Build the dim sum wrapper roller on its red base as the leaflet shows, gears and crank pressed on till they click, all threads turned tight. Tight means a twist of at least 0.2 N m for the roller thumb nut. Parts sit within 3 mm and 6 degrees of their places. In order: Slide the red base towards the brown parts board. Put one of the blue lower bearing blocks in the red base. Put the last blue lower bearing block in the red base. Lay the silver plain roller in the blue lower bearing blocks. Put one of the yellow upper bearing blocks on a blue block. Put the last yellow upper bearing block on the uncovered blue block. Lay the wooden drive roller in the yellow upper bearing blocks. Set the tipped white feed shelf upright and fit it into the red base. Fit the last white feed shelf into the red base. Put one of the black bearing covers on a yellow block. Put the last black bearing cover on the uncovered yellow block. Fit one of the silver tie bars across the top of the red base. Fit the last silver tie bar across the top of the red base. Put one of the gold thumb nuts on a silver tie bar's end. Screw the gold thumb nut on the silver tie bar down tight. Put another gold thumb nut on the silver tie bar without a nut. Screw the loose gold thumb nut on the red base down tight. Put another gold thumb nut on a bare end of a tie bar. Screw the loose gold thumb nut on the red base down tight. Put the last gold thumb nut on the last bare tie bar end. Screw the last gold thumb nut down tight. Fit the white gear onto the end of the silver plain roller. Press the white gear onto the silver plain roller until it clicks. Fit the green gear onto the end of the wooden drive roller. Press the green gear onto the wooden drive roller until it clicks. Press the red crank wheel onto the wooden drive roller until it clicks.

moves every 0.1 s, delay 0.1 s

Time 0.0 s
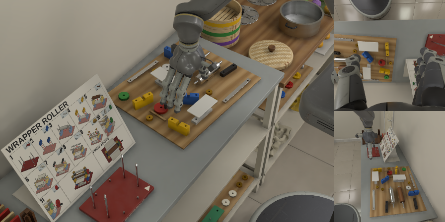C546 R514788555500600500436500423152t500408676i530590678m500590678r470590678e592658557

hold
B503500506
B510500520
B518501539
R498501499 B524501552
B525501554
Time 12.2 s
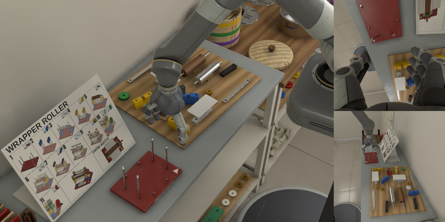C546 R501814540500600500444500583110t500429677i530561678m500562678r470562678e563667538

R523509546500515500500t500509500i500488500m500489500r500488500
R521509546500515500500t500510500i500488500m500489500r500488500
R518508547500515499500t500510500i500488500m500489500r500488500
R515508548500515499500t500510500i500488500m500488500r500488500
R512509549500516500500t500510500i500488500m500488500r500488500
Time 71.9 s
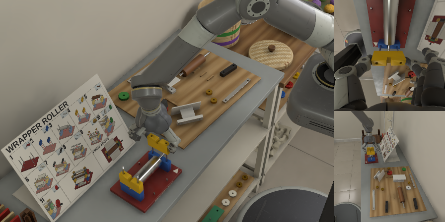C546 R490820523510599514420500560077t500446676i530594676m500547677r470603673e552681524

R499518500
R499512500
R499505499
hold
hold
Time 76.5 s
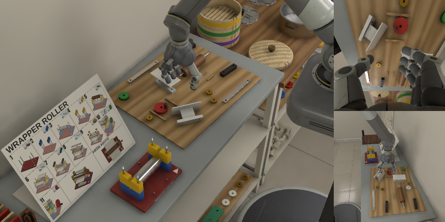C546 R511820604504600505423500564070t500446676i530541678m500539678r470539678e562674572

R514508552499501502500t500511500
R514508553499501502500t500505499i500496499m500496499r500496499
R514509554498501502500t500503500i500499500m500499500r500499500
R513510552t500505499i500498499m500497499r500497499
R512510549499501501500t500513498i500495499m500495499r500494499
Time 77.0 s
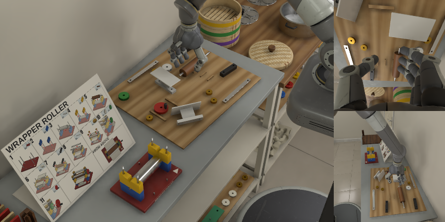C546 R518825633502600501424500565054t500458676i530536678m500536678r470536678e567681591

R510511542t500502500i500501500m500501500r500501500
R507514526500500501500
R503516511500500501500
R501510503
R500503501
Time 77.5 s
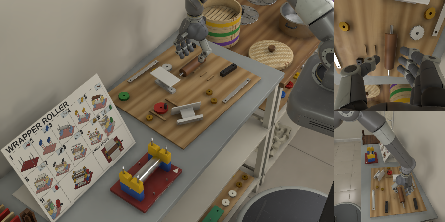C546 R523832652500600499424501565050t500462675i530536678m500536678r470536678e570691604

hold
hold
hold
R499507500
R499514500
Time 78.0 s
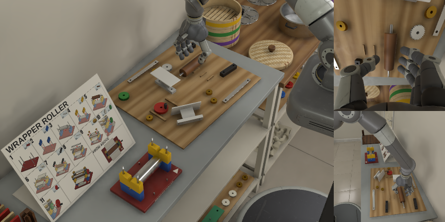C546 R523833652500600500424500565052t500461676i530536678m500536678r470537678e570691604

R500519500
R500519500
R500517500
R500514500
R500508500
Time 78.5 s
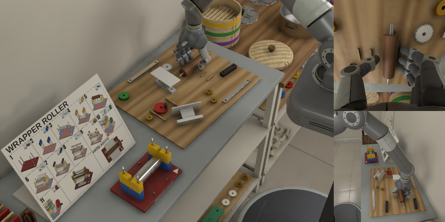C546 R523843652500600500424500565052t500461676i530536678m500536678r470537678e567698606

hold
hold
hold
Rt500504500i500496500m500496500r500496500
Rt500505500m500495500r500495500
R500500500i500495500m500495500
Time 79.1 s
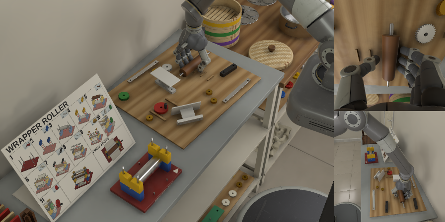C546 R522844652500600500424500565049t500462676i530535678m500535678r470535678e567699607

Rt500505500i500496500m500495500r500495500
Rt500505500i500496500m500495500r500495500
Ri500496500m500495500
Rt500504500i500496500m500495500r500495500
Rt500499500i500496500m500501500r500501500
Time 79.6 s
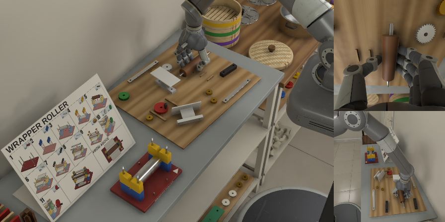C546 R522844652500600500424500565037t500468676i530529678m500528678r470529678e567699607

Rt500501500i500501500m500499500r500499500
Rt500515496i500494499m500493498r500493498
Rt500529489i500487496m500484495r500485495
Rt500537483i500481494m500479493r500480494
R500498500i500481493r500480493
R500490500t500535484i500480494m500478493r500479494
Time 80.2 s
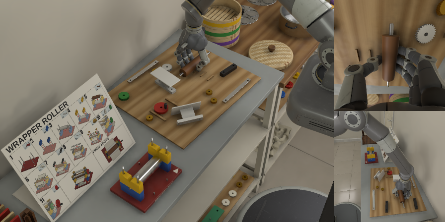C546 R522844652500600500424500565033t500471675i530528678m500528678r470528678e567699607

R500480500i500480493r500479493
R499468498
R498460493e511472490
R494462480e507470483
R490471466
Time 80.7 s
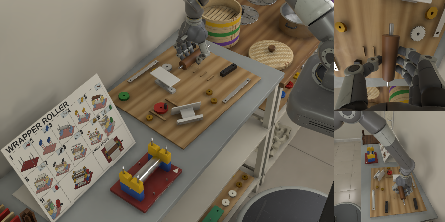C546 R522832651500600500424500565033t500472675i530528678m500528678r470528678e570690604

R486481455500499500500
R485488451
R486491450
R486492451499499499500
R485492450
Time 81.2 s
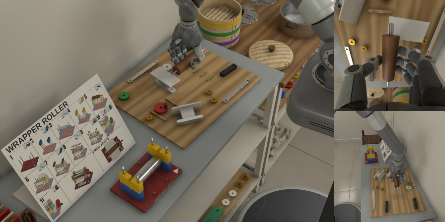C546 R514821625499600500424499565033t500472675i530528678m500528678r470528678e567676586

R484491450500499500500
R485491450
R486491451499499500500
R486492451
R485492451
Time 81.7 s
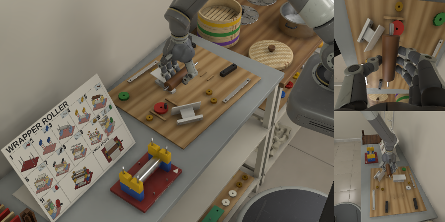C546 R507817600500600500423500563033t500472675i530528678m500528678r470528678e565672574

R485491450500499500500
R485491450
R486491450
R486492451499499500500
R485491451
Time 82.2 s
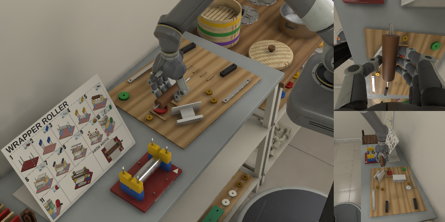C546 R498812570500600500422500562033t500472675i530528678m500528678r470528678e562669556

R485491450500499500500
R485491450
R485491450500499500500
R485491451
R486492451
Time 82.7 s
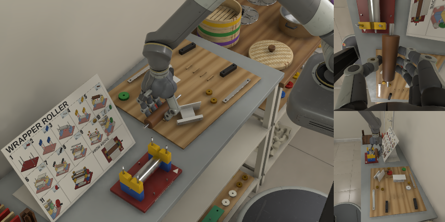C546 R491808545500600500421500561033t500472675i530528678m500528678r470528678e560669544

R486492451499499500500
R485492450
R485495451500499500500
R486501454
R490515466
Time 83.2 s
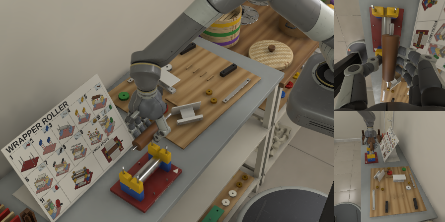C546 R483804518500600500420500560033t500472675i530528678m500528678r470528678e558672531

R494528481
R498529493
R499521499
R501510501
R501503501
